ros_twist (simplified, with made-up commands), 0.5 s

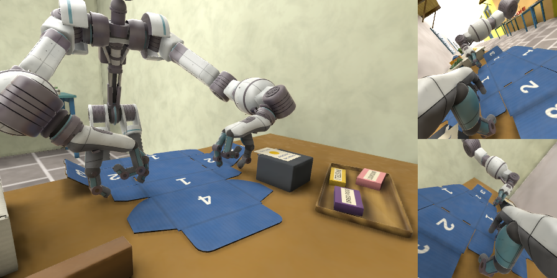R 846 -164 29, -1 21 -98, -2 98 21, 40, tips 22 16 145, 22 99 146, 8 54 93. L 840 154 29, -1 -22 -98, -1 98 -22, 40, tips 22 -16 145, 22 -99 146, 8 -55 93. Base. Camera 1387 -275 276, -82 52 -24, 53 85 4

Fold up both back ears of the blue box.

right_twist: {linear: {x: 0.002, y: 0.006, z: -0.013}, angular: {x: 0.00, y: 0.00, z: 0.00}}
right_gripper: {position: 0.040}
right_thumb: {thumb_x: 0.000, thumb_y: 0.002, thumb_z: 0.000}
right_index: {index_x: 0.000, index_y: 0.000, index_z: 0.000}
right_middle: {middle_x: 0.000, middle_y: 0.000, middle_z: 0.000}
left_twist: {linear: {x: -0.001, y: -0.005, z: -0.012}, angular: {x: 0.00, y: 0.00, z: 0.00}}
left_gripper: {position: 0.040}
left_thumb: {thumb_x: 0.000, thumb_y: 0.000, thumb_z: 0.000}
left_index: {index_x: 0.000, index_y: 0.000, index_z: 0.000}
left_middle: {middle_x: 0.000, middle_y: 0.000, middle_z: 0.000}
cmd_vel: {linear: {x: 0.000, y: 0.000}, angular: {z: 0.000}}
